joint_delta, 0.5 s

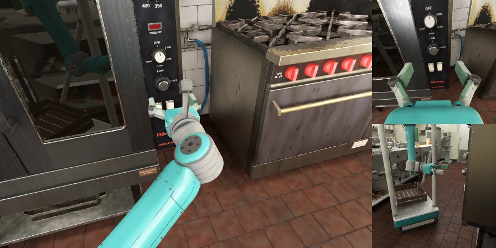R joints 13 13 97 78 -60 -63, 978 45 932, 71 71 0, 71 -71 -6, 93. Camera 538 -258 1225, 70 42 -57, 49 -87 -4

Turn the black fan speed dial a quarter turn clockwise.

R503498502503496498503
